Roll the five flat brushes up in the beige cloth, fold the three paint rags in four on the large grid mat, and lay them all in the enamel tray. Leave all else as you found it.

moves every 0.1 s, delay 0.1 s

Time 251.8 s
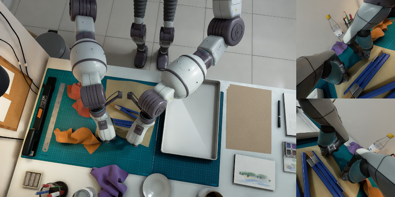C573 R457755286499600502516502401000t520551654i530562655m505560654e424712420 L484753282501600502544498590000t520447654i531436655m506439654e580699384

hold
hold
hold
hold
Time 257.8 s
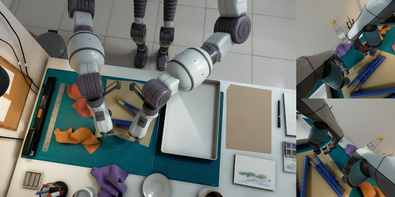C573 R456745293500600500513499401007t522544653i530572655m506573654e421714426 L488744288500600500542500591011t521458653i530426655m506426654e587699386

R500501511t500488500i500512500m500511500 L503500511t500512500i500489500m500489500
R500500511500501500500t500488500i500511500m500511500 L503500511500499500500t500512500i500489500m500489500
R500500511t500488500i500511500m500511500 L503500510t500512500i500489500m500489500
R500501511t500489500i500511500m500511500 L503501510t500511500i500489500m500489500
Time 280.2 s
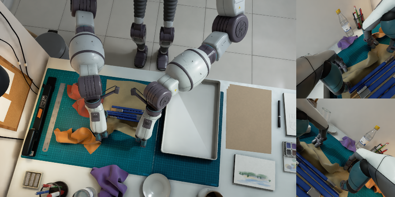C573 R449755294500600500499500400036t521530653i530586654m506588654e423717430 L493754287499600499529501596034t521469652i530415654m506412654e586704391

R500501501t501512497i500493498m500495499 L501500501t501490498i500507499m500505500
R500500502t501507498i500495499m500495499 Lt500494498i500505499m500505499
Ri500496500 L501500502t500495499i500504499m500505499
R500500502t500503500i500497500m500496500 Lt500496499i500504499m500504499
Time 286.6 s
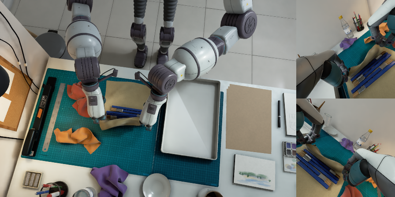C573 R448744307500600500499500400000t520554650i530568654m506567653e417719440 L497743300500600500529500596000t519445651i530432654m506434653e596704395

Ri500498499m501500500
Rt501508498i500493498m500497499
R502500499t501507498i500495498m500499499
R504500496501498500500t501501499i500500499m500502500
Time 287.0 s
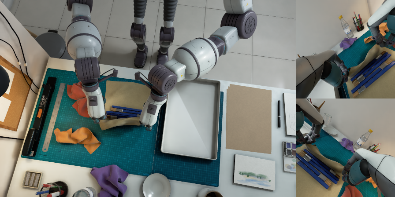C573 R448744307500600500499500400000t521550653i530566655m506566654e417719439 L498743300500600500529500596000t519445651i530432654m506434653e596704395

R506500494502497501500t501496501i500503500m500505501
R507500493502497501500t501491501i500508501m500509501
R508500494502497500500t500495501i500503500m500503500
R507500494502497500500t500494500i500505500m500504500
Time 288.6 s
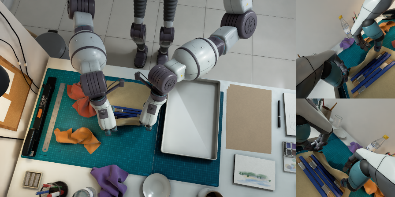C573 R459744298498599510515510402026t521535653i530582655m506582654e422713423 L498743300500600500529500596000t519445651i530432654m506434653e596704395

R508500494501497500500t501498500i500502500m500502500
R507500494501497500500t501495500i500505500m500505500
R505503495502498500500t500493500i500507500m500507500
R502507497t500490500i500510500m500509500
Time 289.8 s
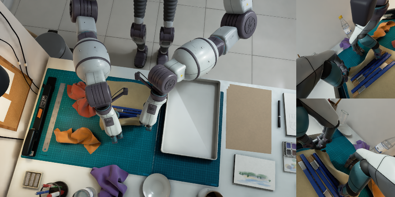C573 R463753295497599517520517403067t521514653i530601655m506602655e426711418 L498743300500600500529500596000t519445651i530432654m506434653e596704395

hold
hold
R500500501501500500500t500502500i500499500m500498500
Rt500504500i500498500
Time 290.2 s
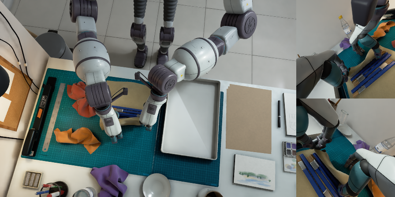C573 R462753295497599516520517403067t521514653i530601655m506602655e426711418 L498743300500600500529500596000t519445651i530432654m506434653e596704395

R500500501502500501500t500503500i500499500m500499500
R500500502t500507500i499497500m500499500
R500500502502500500500t501515498i499491499m500496499
R500501502502500500500t501518498i500489499m500494499
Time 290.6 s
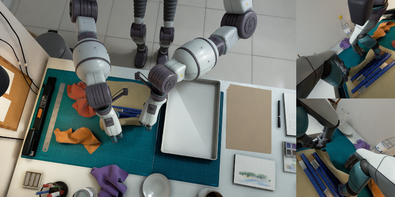C573 R462753295496598519519519404062t521518653i530600655m506601655e426711418 L498743300500600500529500596000t519445651i530432654m506434653e596704395

R500500501502500500500t501521496i500486498m500491498
R500500501502500501500t501512498i500491499m500493499
R499500501502500501500t500505500m500494500
R499500501502500500500t499486503i500505502m500502502
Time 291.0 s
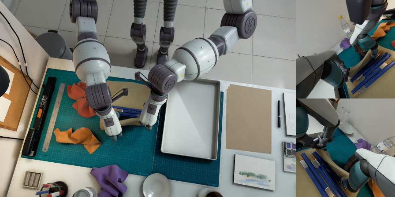C573 R462753296496598521519522404028t523540650i530585653m506592653e426710417 L498743300500600500529500596000t519445651i530432654m506434653e596704395

R500500501502500500500m500500502
R500500502t499491502i500503501m500497501
R500500502502500501500
Rt500502500i500498500m500499500
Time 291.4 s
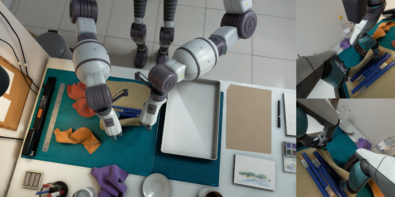C573 R462753297495597524519524405041t521528653i530589655m506591655e426710416 L498743300500600500529500596000t519445651i530432654m506434653e596704395

R500500501502500500500t500503500i500497500m500497500
R500501502502500500500t500505499m500498499
R499500502502500500500t500501500i500499500m500498500
R499500502502500500500t500503500i500496500m500497500
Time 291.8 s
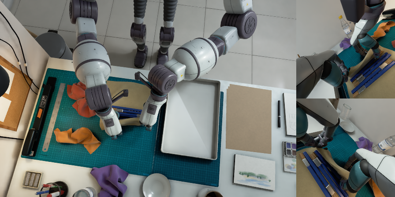C573 R462753298495596526519527406035t522531653i530586655m506587654e426709415 L498743300500600500529500596000t519445651i530432654m506434653e596704395

R499500501502500501500t500503500i500496500m500496500
R500500501502500501500t500502500i500498500m500499500
R500500501t501511498i500493498m500496499
R500500501502500500500t500501500i500497500m500497500
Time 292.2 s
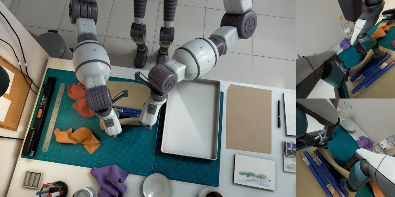C573 R462753298494596529519530406028t522534653i530582655m506583654e426709414 L498743300500600500529500596000t519445651i530432654m506434653e596704395

R500500501502500500500t499502500i500496500m500495500
R500500500503500501500t499500501m500496500
Ri500496500m500496500e496495495
R500499500502500500500t500503500i500496500m500496500
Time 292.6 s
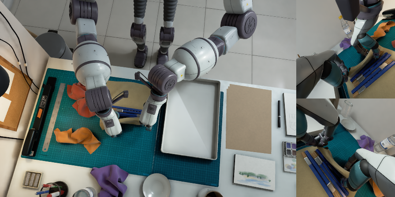C573 R462753299494595531519532407021t522537653i529578654m506579654e427708413 L498743300500600500529500596000t519445651i530432654m506434653e596704395

R499499501502500500500t500504500i500496500m500496500e494495496
R500500502503500500500i500496500m500496500
Rt500503500i500496500m500496500
R500500500502500500500t500504500i500496500m500496500
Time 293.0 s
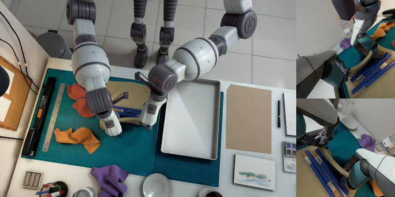C573 R461753299493593535519536408011t521541653i529573654m506574654e425706411 L497743300500600500529500596000t519445651i530432654m506434653e596704395

R500500500502500501500i500496500m500495500
R500500500502500501500t500504500i500496500m500495500
Rt500504500i500495500m500495500
Rt500504500i500495500m500495500
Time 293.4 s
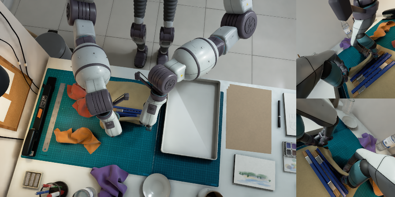C573 R462753300492592537518538409002t522545653i529568655m506568654e425705410 L498743300500600500529500596000t519445651i530432654m506434653e596704395

Rt500504500i500495500m500495500
Rt500505500i500494499m500495500
Rt500507500
Rt501513496i500490497m500496498
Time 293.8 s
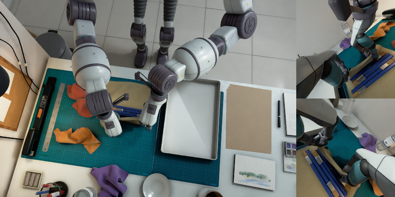C573 R461753300492592538518538409000t522546654i530566656m506563655e425705410 L498743300500600500529500596000t519445651i530432654m506434653e596704395

Rt502525491i499482493m501491495
Rt503533486i498475490m501488494
hold
hold
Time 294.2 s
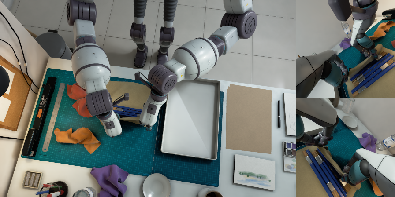C573 R461753300492592538518538409000t522547654i531565656m505562655e426705410 L498743300500600500529500596000t519445651i530432654m506434653e596704395

hold
hold
hold
hold
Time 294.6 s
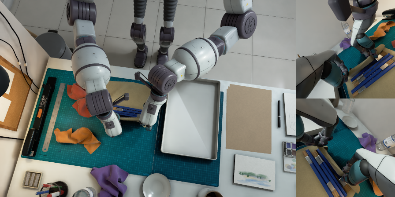C573 R461753300492592538518538409000t522547654i532563655m505560654e426705410 L497743300500600500529500596000t519445651i530432654m506434653e596704395

hold
R500496502498500499500
R500493504496501499500
R499491506495501499500 L500500501
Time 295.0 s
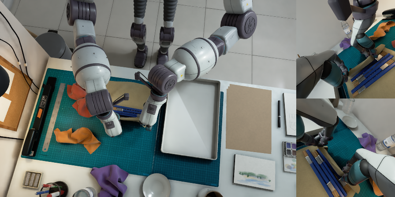C573 R462753300492593537518538409000t522547654i532563655m505560654e425705410 L498743300500600500529500596000t519445651i530432654m506434653e596704395

R499491505495501499500
R499492505495501499500
R500493505495501499500
R500492505495501499500 L501500501
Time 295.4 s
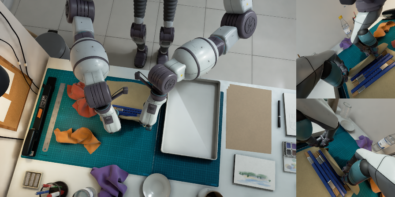C573 R461750301494595531517531407000t521547654i532563655m505560654e423708415 L497743300500600500529500596000t519445651i530432654m506434653e596704395

R500492506495502499500 L501500502i499511496
R500493508494502499500 L501500505499500500500
R500496511493501499500 L501500508498500501500
R500498512492501499500 L501501510497500501500
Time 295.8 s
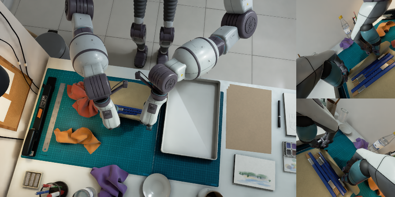C573 R461746304496597522516522404000t521547654i532563655m505560654e420711421 L498743301500600500529500596000t520444650i530435654m506434653e597704396

R500497512492502499500 L501500509e508502506
R500497512492502499500 L501501509498500501500t504491497e508501506
R501498513493501499500 L502501509498500501500t504491497
R501500513492501499500 L501502510498500501500
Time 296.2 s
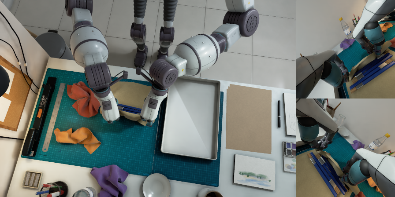C573 R461745308498599511513511402000t521547654i532563655m505560654e418715431 L498743304499600496528504596000t519444650i530435654m506434653e600705399

R501502513492501499500 L501502511498500500500
R501503513492501498500 L502504511497500500500t504493498i500507497
R501502513492501499500 L502503511t503501500i500502499m500499500
R501504513492501499500 L502503510498500501500t502506501i501499500m500497501
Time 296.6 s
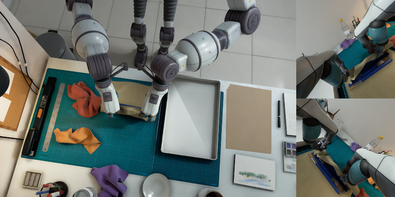C573 R462745312499600501512501401000t521547654i532563655m505560654e416719441 L499744308498600494528507596000t519445650i530435654m506434653e603707403

R501503512493500499500 L501503509498500501500m500498501
R501502508496500499500 L501503507i500499501
Lt502499500i500501500m500501500
Lt501503502i500500501m500502501
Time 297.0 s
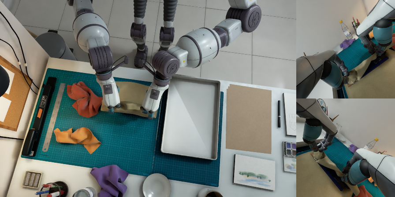C573 R462746317501599490511490401000t521547654i532563655m505560654e415722451 L499745312497599490528510595000t520450651i531433654m506432654e605708407

R500501500500500500500 Lt500501502i500504501m500504501
R500501500 Lt500500501m500504500
Lt500497500i500506499m500506500
Lt501495500i499505499
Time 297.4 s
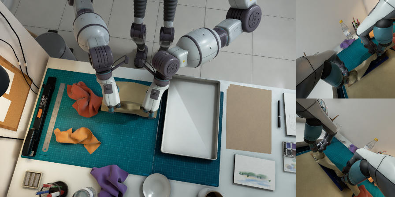C573 R462746317501599490511490401000t521547654i532563655m505560654e415722451 L500745312497599490528510595000t521452653i531435655m506435655e605708407

hold
Lt501494500
Lt501494498i500505498m500502499
Lt502487496i500509497m501504498
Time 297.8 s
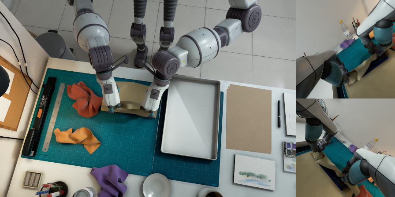C573 R462746317501599490511490401000t521547654i532563655m505560654e415722451 L500745312497599490528510595000t521451654i530437655m506439655e605708407

Lt501497499i500499500m500497500
Lt503481493i499511495m501505497
Lt503479492i498514494m500506496
Lm500507497
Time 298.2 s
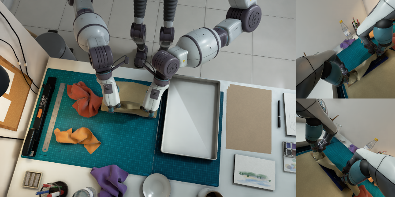C573 R462746317501599490511490401000t521547654i532563655m505560654e415722451 L500745312497599490528510595000t521449654i530437655m506438655e605708407

Lt503482493
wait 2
Lt502501500i501501500m501497501
Lt501501500i501498500m501495501
Lt501501500i501498500
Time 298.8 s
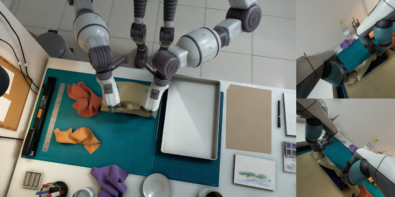C573 R462746317501599490511490401000t521547654i532563655m505560654e415722451 L500745312497599490528510595000t520449653i529437655m505440654e605708407

Lt501495498i500504498m500503499
Lt502487496i500508497m500507498
Lt503481494i499511496m500508497
Lt504479493i499511495m501506497
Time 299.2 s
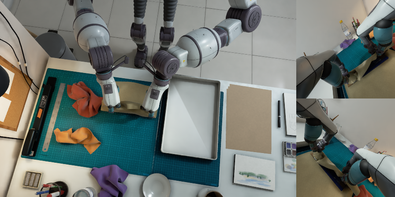C573 R462746317501599490511490401000t521547654i532563655m505560654e415722451 L500745312497599490528510595000t519451653i530439654m506438655e605708407

Lt504479493
Lt502499500i500495501m500496501
Lt503486495i499509497m500505498
Lt504482493i498513495m500507497
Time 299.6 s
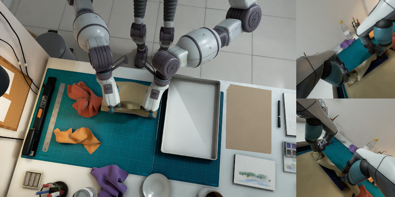C573 R462746317501599490511490401000t521547654i532563655m505560654e415722451 L500745312497599490528510595000t519449653i531438655m506438655e605708407

Lt504481493i498515494
hold
hold
hold
Lt503500500i501495501m500495500
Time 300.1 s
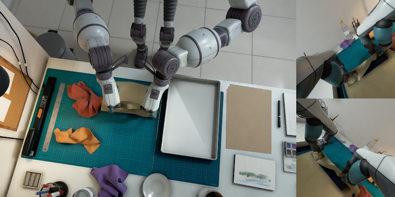C573 R462746317501599490511490401000t521547654i532563655m505560654e415722451 L500745312497599490528510595000t518449653i529440654m505440654e605708407

Lt502500500
Lt503492498i501504499m500502499
Lt504484495i500509496m501507498
Lt504480493i499512495m501509497
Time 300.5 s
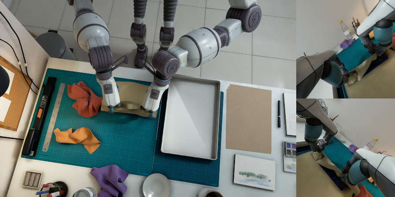C573 R462746317501599490511490401000t521547654i532563655m505560654e415722451 L500745312497599490528510595000t518451653i530439654m505436654e605708407

Lt502500500i500496500m500497500
Lt504485495i499509497m500506498
Lt504482493i499512495m501507497
Lt504482494i498514495
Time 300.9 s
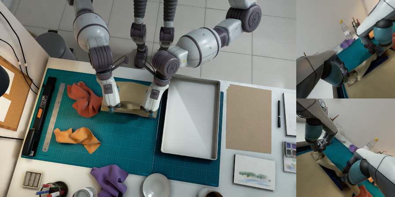C573 R462746317501599490511490401000t521547654i532563655m505560654e415722451 L500745312497599490528510595000t519448653i531438655m505438655e605708407

hold
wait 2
Li499512495
Lt502501500i500498500m500497500
Lt504489496i499505498m500503498
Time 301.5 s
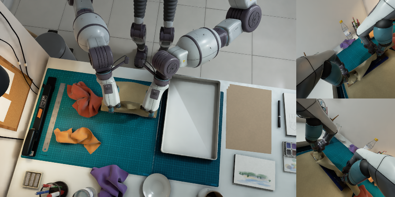C573 R462746317501599490511490401000t521547654i532563655m505560654e415722451 L500745312497599490528510595000t519448653i531439654m506439655e605708407

Lt504482494i498513495m501508497
Lt504482494
Lm501508496
Lm500507496
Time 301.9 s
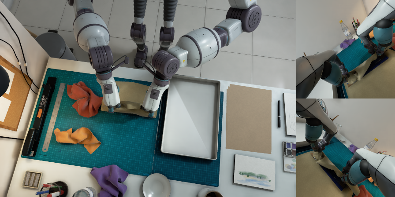C573 R462746317501599490511490401000t521547654i532563655m505560654e415722451 L500745312497599490528510595000t518448653i530439654m506439655e605708407

hold
Lt502501500i500496500m499496499
Li501496501m500496500
Lt502502500i501496501
Li501496500
Lt503495498i500503499m500505499
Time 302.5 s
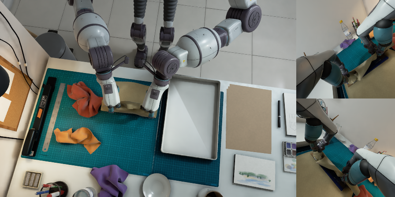C573 R462746317501599490511490401000t521547654i532563655m505560654e415722451 L500745312497599490528510595000t518450653i530438655m506435655e605708407

Lt503488496i500507497m500507498
Lt504482494i499511496m501509497
Lt505481494i499510496
Lt505481494
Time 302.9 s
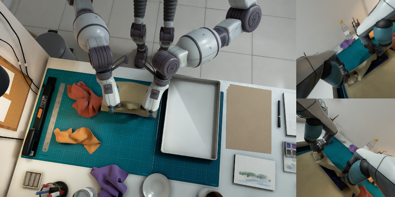C573 R462746317501599490511490401000t521547654i532563655m505560654e415722451 L500745312497599490528510595000t518449653i531441654m506439655e605708407

Lt505481494i498510496m501507497
hold
Lm500507496
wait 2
Lt503501500i500497501m500497500
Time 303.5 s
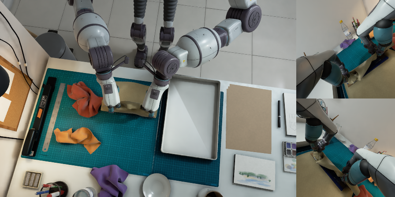C573 R462746317501599490511490401000t521547654i532563655m505560654e415722451 L500745312497599490528510595000t518448653i531440654m505439655e605708407

Li500495501
Lt502501500m500497500
Lt503495499i500504499m500505499
Lt504487496i499508497m501508498
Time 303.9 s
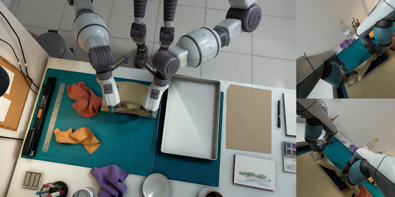C573 R462746317501599490511490401000t521547654i532563655m505560654e415722451 L500745312497599490528510595000t518450653i530438655m505436655e605708407

Lt505481493i499512495m501509496
Lt505481493
Li498512495m501507496
Lt505482494
hold
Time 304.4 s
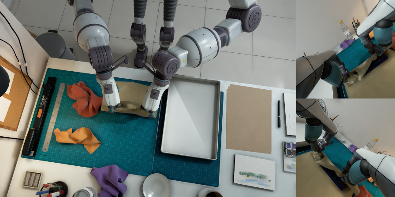C573 R462746317501599490511490401000t521547654i532563655m505560654e415722451 L500745312497599490528510595000t518448653i531440654m505439655e605708407

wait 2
Lt503501501i501497501m500497500
Lt503501500i501496501
Lt503501500i501496501m500497500
Lt503495498i500505498m500505499
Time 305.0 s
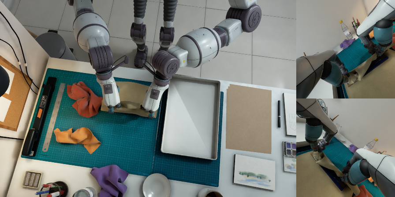C573 R462746317501599490511490401000t521547654i532563655m505560654e415722451 L500745312497599490528510595000t518449653i530437655m506436655e605708407

Lt503488496i500511496m500508498
Lt503482494i499515495m501509497
Lt504482494
Lt504482494i498513495m501507497
